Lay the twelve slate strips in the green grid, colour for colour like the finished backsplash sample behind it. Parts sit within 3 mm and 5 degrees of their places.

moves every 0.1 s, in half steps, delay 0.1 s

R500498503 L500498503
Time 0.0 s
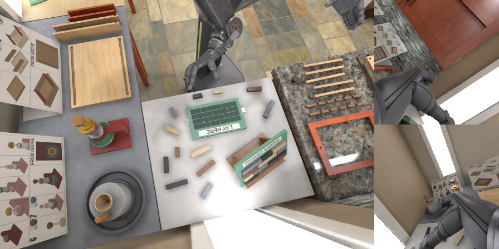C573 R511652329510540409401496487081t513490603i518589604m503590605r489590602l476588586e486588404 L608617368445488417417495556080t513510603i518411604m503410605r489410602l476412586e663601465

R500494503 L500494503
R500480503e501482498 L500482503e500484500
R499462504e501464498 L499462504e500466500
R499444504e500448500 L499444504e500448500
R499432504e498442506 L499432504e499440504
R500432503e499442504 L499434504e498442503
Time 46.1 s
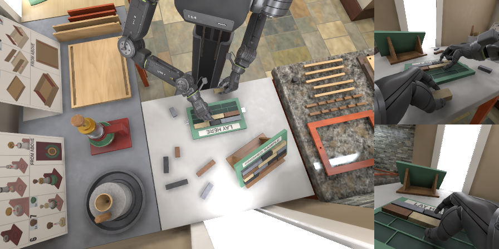C573 R525725328559578481512468406025t513512605i513562605m505536562r492534555l482533549e433692399 L537727362435575484483506598008t513476604i513446605m506464555r492466550l483467545e586675458

R416456531511564498500e495526587 L565450416473494486500m500499499r499499498l500499499
R400464534512570496500e496524593 L577468402470492484500
R391476536513572495500e498518589 L572494409470492484500
R388486536513572492500e499514588 L555520429472494485500
R388494536512572486500e501508584 L534530456478494489500m500499499r500499499l500499499
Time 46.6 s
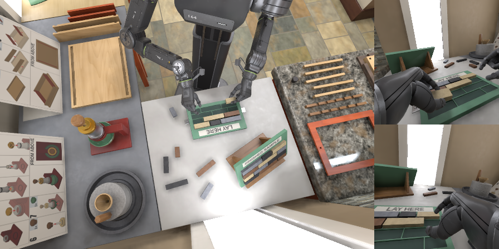C573 R507718334549579464469477408020t513517605i513562605m505536562r492534555l482533550e432697415 L550720344444576468481525595009t513476604i513446605m506463553r491466548l482466544e592681452

R387502535510572483500e501504582 L517524480
R387512535508572481500e503502578
R388524530505570479500e510502576
R405534523502566480500e537514575
R433542511501560481500e573526569
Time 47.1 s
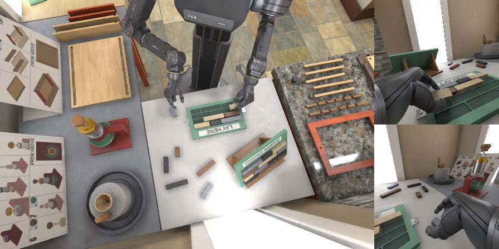C573 R484719340538577448427490432020t513517605i513562605m505536562r492534555l482533550e432698432 L553724340447575461480533592009t513476604i513446605m506462553r492465547l482465543e593684448

R460540504500548486500e585530553
R482528502e566520532
Re534510514
hold
hold
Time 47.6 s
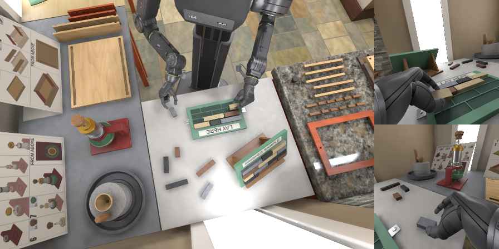C573 R477725341530574440412497452020t513517605i513562605m505536562r492534555l482533550e443701442 L553724340447575461480533592009t513476604i513446605m506462553r492465547l482465543e592684448

hold
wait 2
R501500498
hold
Lt502489497r500499500
hold
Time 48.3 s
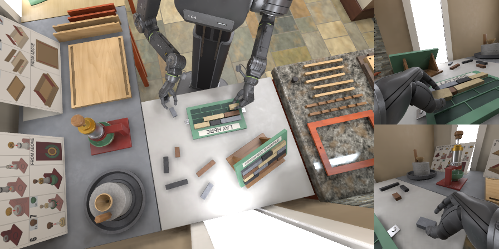C573 R476725341529574440412497453020t513517605i513562605m505536562r492534555l482533550e444702442 L553724340447575461480533592009t513476604i513446605m506462553r492465547l482465543e592684448

hold
R503508495500502500500 L501512498499498502500
R505516489 L503522500498496503500
R507524483502504501500 L502526501
R508526481 L500522500
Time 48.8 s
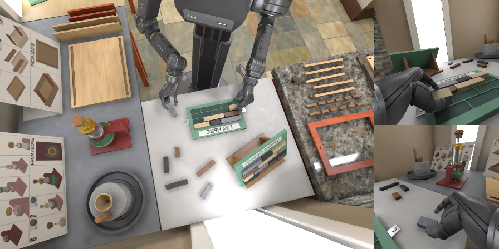C573 R477727339529574439411497454020t513517605i513562605m505536562r492534555l482533550e445702441 L553726340447575460478534592009t513476604i513447605m506462553r492464547l482465543e592684448

R508526481 L497516500499500502500
R507524483 L497510500498500506500
R504518488 L498508503496502512500
R503512492 L500506503497504515500
R502506497 L500504503498504513500
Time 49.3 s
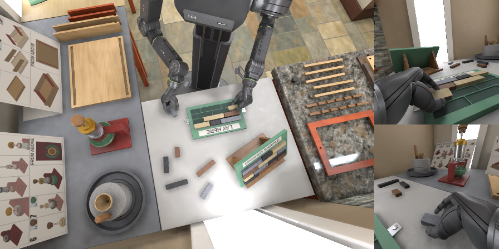C573 R478732336528575440411496455020t513517605i513562605m505536562r492534555l482533550e448704438 L553729340444572459477534591009t513476604i513447605m506462553r492464547l482465543e593685447

hold
hold
R500500500
hold
hold
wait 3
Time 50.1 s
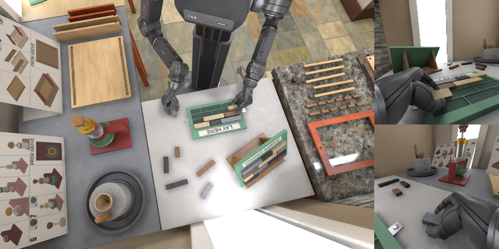C573 R479732336528575440411496455020t513517605i513562605m505536562r492534555l482533550e449704438 L553729340440569459477534591009t513476604i513446606m506462553r492464547l482465543e598684445

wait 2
Le511498495
hold
Le520498489
hold
L497500500e520498489
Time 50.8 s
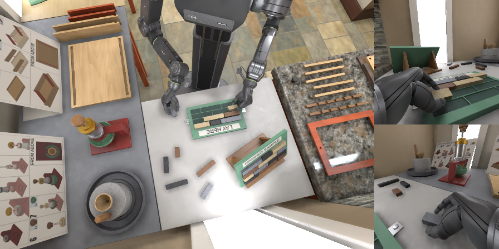C573 R479732336528575440411496455020t513517605i513562605m505536562r492534555l482533550e449704438 L553729340440569459477533591009t513476604i513446606m506462553r492464547l482465543e600684445

Rt500502500i500498500 Lt502492498i501510497e517496490
Rt500505500i500495500 Lt500497499i500504499
Lt500501500i500499500
Rt500505500i500495500 Lt500501500i500499500
Rt500505500i500495500 L500498500t500502500i500498500
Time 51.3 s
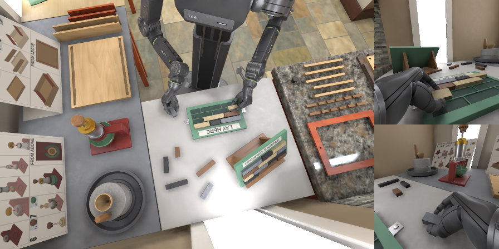C573 R479732336528575439411496455014t513521605i513557605m505536562r492534555l482533550e449704438 L553729340440569459477534591011t513477604i513445606m506462553r492464547l482465543e603683443

Rt500503500i500497500 Lt500502500i500498500
Rt500504499i500495499 Lt500505500i500494500m500500501r500500501l500500501
Rt500509497i501491497m500500498r500500498l500500498 L500500500t500505500i500493500m500501504l500501503
Rt500512496i501488496m500500497l501500498 Lt500503500i500492500m500502506r500502505l500501502
Rr500500497 Li499492500m500502506r500501503l500502504
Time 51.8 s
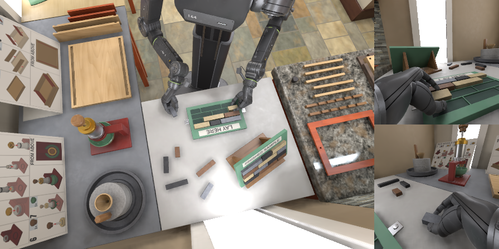C573 R479732336528575440411496455009t513524604i513554605m505536561r492534555l482533549e449704438 L553729340440569459477534591017t513482604i513442605m506462555r492464548l482466544e603683443

Rt501512497i502489497m500500497l501501498 Lm499500506r500503504l500500503
R500492500m500500497r500500498l500500498 L501496498i499493500r500502503
R500484500r500500498 L500490497r500501503l500500501
R504472498499490502500m500500497r500500498l500500498 L491478489501496498500i499493501m500500501l500500501
R509462494497478505500e463490491 L479466475505490496500i498495501r500499502l501501502
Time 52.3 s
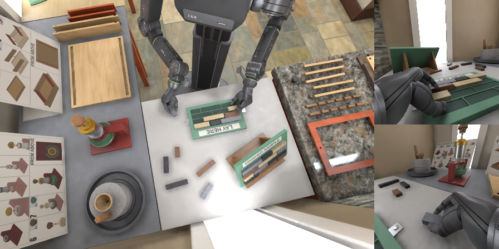C573 R479731336528575440411497455008t513525604i513554605m505536557r492534551l482533546e449704438 L553728340440569459477534591019t513482604i513438605m505463562r492467554l481466548e603683443

R521456488494458508500i501488496m500500498r500500498l500501498e442484478 L455458449510480493500e462548468
R534452483492444511500e430478467 L434458424513474489500i500503500e439576437
R548456478491432516500t502511497m500501498r500501498l500501498e428474456 L423462401515470489500i501505500e430594399
R557460472488428516500e431472446 L422468388517468490500e432594364
R564468469487426515500e435468436 L427474382517468493500e439584337
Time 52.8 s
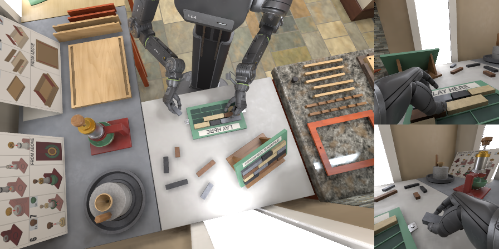C573 R485722333541575448431488429009t513524604i513554605m505537554r492534549l482535543e439701433 L542721327450575456465528589020t513482604i513437606m505463562r492466555l482467550e595693435

R568476470486426512500e441466428 L435478378516468494500e445566319
R571484469486426512500i502489497r500501499e445462419 L442484375515470496500e452544312
R570492471485426511500 L447486371513472499500e445524319
R568504470486424510500 L453490369512472501500e429510341
R564516472485424507500 L459492368511472505500e411498366
